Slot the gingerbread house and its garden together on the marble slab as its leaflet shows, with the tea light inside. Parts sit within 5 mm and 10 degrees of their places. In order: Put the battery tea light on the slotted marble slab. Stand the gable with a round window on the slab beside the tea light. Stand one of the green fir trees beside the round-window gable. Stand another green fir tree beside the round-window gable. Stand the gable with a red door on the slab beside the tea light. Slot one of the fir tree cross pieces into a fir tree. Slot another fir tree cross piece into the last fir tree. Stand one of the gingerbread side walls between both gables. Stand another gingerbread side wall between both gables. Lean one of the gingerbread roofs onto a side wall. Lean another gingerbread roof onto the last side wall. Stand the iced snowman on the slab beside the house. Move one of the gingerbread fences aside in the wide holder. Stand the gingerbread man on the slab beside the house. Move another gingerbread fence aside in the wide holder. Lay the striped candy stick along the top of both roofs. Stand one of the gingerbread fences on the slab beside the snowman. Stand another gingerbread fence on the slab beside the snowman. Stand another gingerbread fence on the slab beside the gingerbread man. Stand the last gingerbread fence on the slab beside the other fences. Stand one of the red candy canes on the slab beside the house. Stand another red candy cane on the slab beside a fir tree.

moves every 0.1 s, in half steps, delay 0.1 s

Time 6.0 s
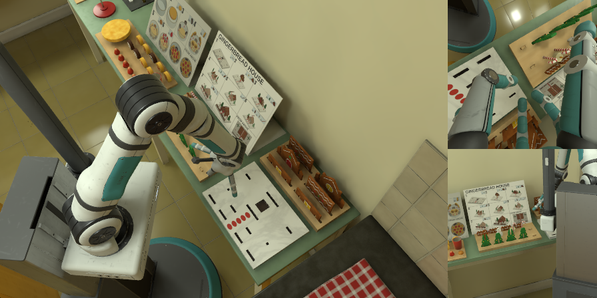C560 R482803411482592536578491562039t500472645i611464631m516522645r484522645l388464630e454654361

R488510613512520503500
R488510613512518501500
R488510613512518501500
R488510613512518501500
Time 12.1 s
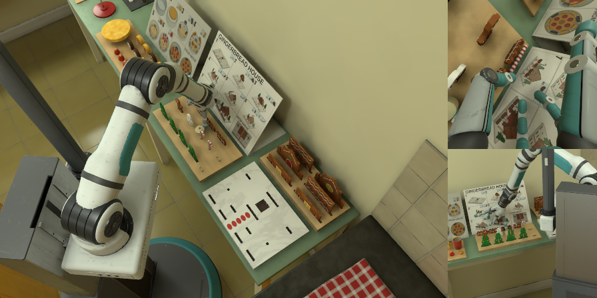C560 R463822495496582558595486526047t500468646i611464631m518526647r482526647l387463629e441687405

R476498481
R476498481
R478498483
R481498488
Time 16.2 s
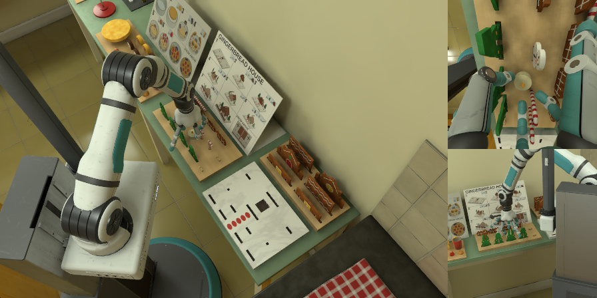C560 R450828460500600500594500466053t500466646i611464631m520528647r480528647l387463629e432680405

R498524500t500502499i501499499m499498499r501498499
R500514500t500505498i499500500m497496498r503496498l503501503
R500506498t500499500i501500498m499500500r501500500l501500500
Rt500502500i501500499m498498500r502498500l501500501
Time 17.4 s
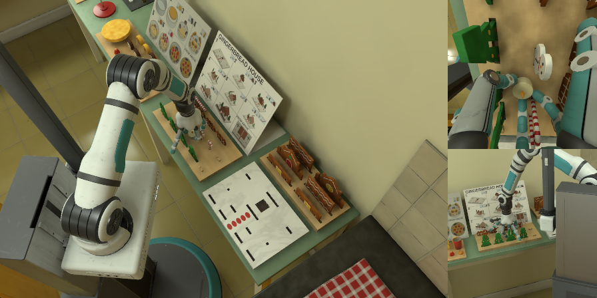C560 R450833461500600499594500466038t500473647i612463629m515522647r485521647l388464629e433685408

Rt500501499m499499499r501499499
Rt500504497i498501502m497496497r503496497l501500501
Rt500509496i495502505m495493496r505493496l504501504
R500496500t500511495i494502505m494492496r506492496l506502505
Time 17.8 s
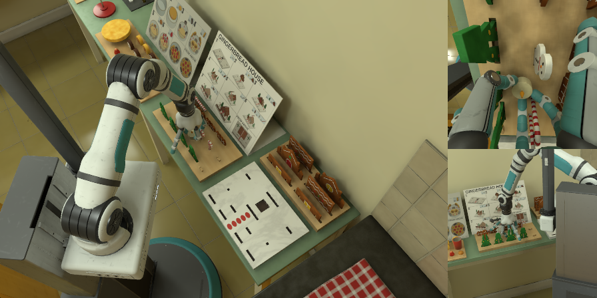C560 R450833461500600499594500466033t500474646i612463630m514520646r486519646l388464630e433685407

R500490498i494502505l506502505
R498480498i494502505l506502505
R498462498i494502505l506502505
R500444498i494502505l506502504
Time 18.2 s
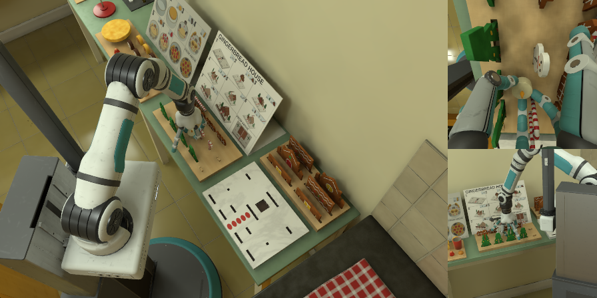C560 R450831461500600500594500466032t500475646i605466636m514519646r486519646l395466636e432684407

R500428496500498500500i494502504l506502504
R505418493i497501502l506502504
R515418478500494500500l507502504
R529428463500488500500i497501502
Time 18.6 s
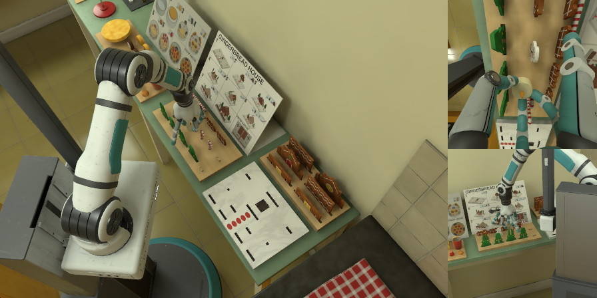C560 R451815460500600500595500468032t500475646i599468641m514519646r486519646l402468641e431673401

R547452443498482500500
R561476427498476500500m494492496l504501502
R569500418500474500500
R571514414500472500500
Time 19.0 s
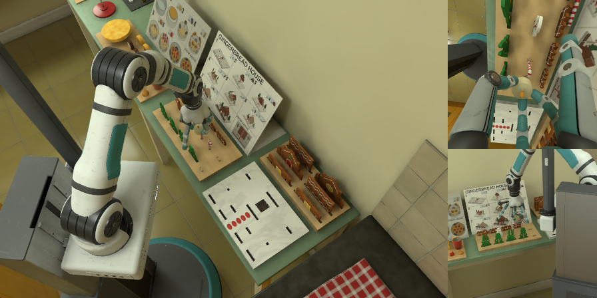C560 R462807447500600500598500482032t500475646i596469642m514519646r486519646l408470644e434664391

R571520412500472500500
R571518412498472500500l502501501
R571518412498472500500
R571520412500472498500
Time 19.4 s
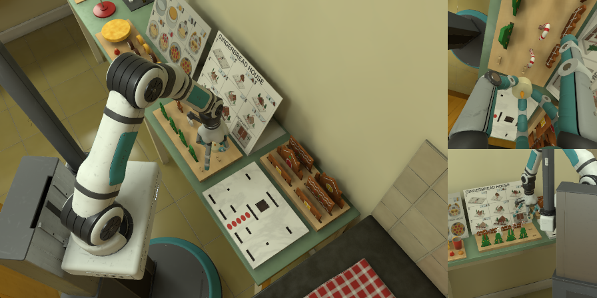C560 R477811429500600500600500503032t500475646i596469642m514519646r486519646l410471645e444662385

R571520412500472498500
R571520412500472500500
R571518412498470500500
R571518414498470498500
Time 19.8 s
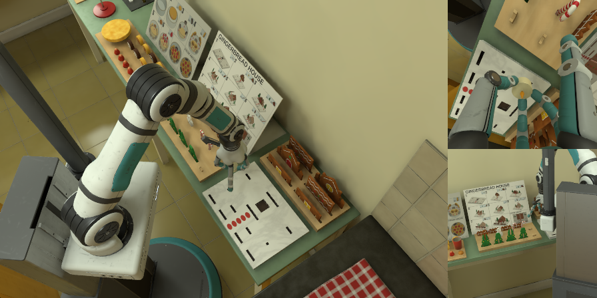C560 R493816410499600500597501523032t500475646i596469642m514519646r486519646l411471645e455664377

R571518414500472498500
R569520414500472498500
R564526419500474498500
R555534428498478500500
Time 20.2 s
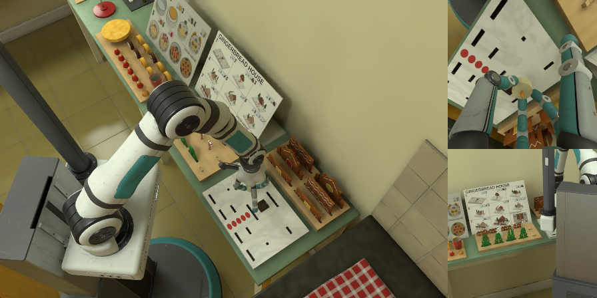C560 R509820392500600501590500544032t500475646i596469642m514519646r486519646l411471645e466667368

R541542449498484500500
R526546467500488498500
R512534483
R501518494
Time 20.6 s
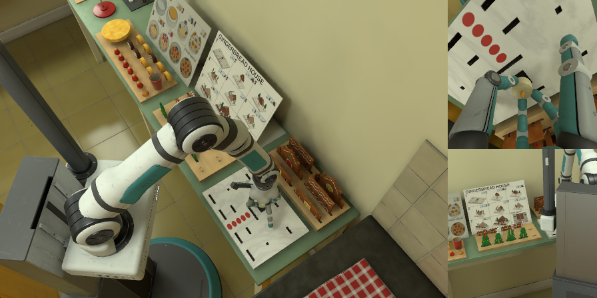C560 R517830383499600501584500554032t500475646i596469642m514519646r486519646l411471645e475675363

R498506498
R498502498
hold
hold
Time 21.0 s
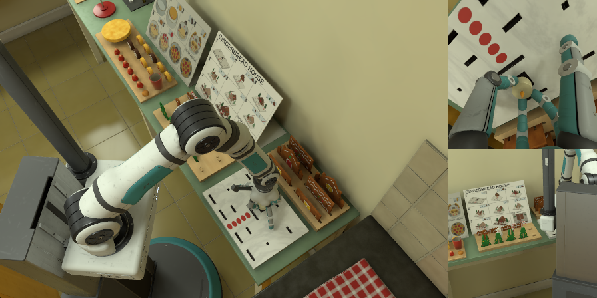C560 R517832382500600500584500553032t500475646i596469642m514519646r486519646l411471645e476677363

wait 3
R496500500
R496500500498500498500
R496502500499500496500
hold
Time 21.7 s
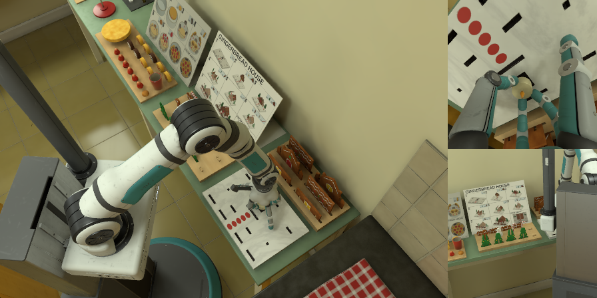C560 R517832382501600500585499553032t500475646i596469642m514519646r486519646l411471645e476677363

R496500500500500498500
hold
hold
R498498498
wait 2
R498500498
R499502496
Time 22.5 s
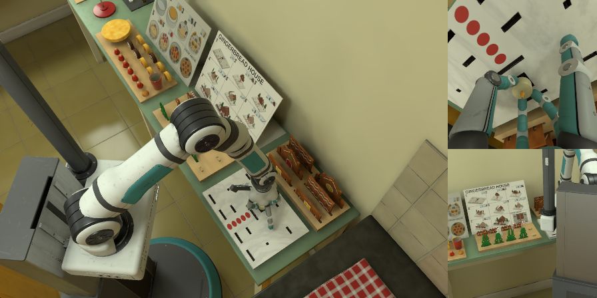C560 R517833383502600500584498554032t500475646i596469642m514519646r486519646l411471645e476677364

hold
hold
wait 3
R496500500
hold
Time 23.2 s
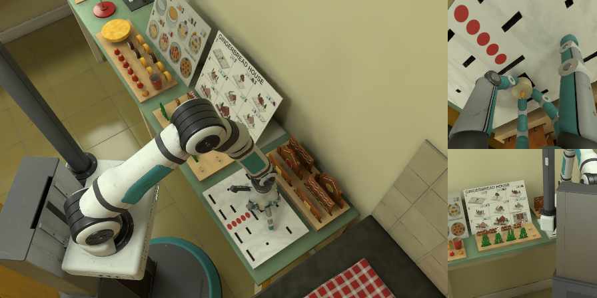C560 R517833382502600500584498554032t500475646i596469642m514519646r486519646l411471645e476678364

R498502500
R498504498
R498506498
R498506498
